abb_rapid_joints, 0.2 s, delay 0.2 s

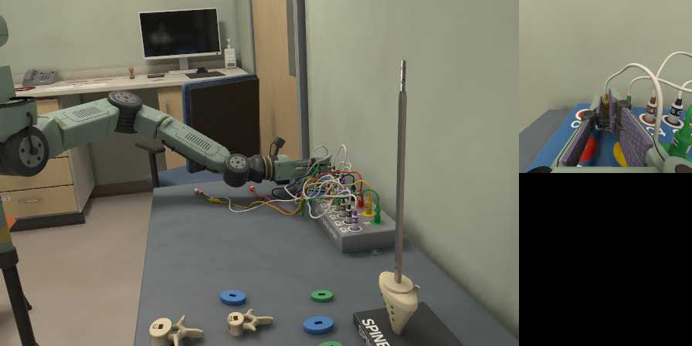R joints -61 95 116 95 22 -44 53, 962 182 827, 99 11 -6, 11 -99 1, 11. Torso joints 570. Base. Camera 608 -1082 1221, 13 94 -30, 99 -16 -6
MoveAbsJ [-60.9,94.9,116.5,95.4,22.5,-43.9,53.4], vmax, fine, tool0;
g_MoveTo 10.8;
Set_torso [569.7];
Set_base [0.0,0.0,0.0];

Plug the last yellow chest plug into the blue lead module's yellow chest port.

MoveAbsJ [-61.0,95.2,116.4,95.5,21.7,-43.6,53.5], vmax, fine, tool0;
g_MoveTo 21.0;
Set_base [-0.1,0.0,0.0];
